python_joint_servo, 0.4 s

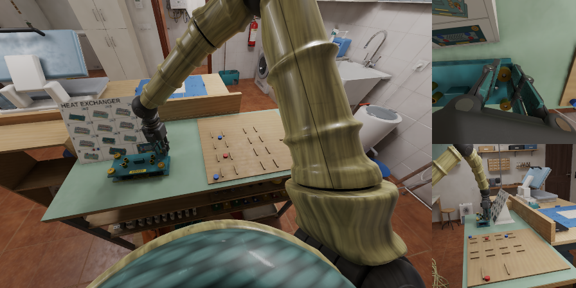R joints 132 7 42 108 -49 -48 95, 653 62 84, 0 -1 -100, -50 -87 1, 24. Torso joints 608. Base. Head -19 46. Camera 127 -27 598, 66 -23 -71, -33 -94 0
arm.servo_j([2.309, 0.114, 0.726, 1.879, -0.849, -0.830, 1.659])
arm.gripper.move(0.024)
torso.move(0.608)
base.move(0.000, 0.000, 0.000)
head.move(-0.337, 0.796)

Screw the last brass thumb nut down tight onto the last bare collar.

arm.servo_j([2.332, 0.084, 0.695, 1.881, -0.801, -0.800, 1.785])
arm.gripper.move(0.019)
